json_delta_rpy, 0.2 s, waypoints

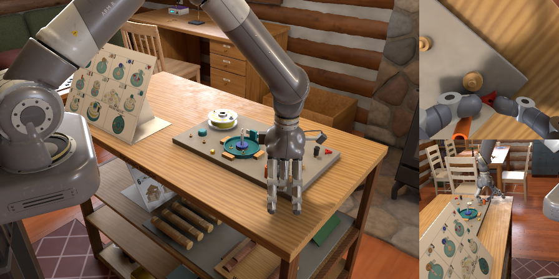R 614 -55 28, 0 0 -100, -46 -89 0, 13, tips 0 -21 158, 30 115 165, 0 15 160, -30 117 163. Base. Camera 159 -704 629, 31 80 -51, 93 -38 -2

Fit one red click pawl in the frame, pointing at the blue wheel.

{"arm": {"position": {"x": 0.1, "y": 0.1, "z": 6.0}, "grip": 0.06, "thumb": {"thumb_x": 0.0, "thumb_y": 1.5, "thumb_z": -0.7}, "index": {"index_x": 0.0, "index_y": 5.3, "index_z": -5.3}, "middle": {"middle_x": 0.0, "middle_y": -2.5, "middle_z": -0.8}, "ring": {"ring_x": 0.0, "ring_y": -0.8, "ring_z": 0.6}}, "base": {"forward": -0.1, "left": 0.0, "turn_left": 0.0}}
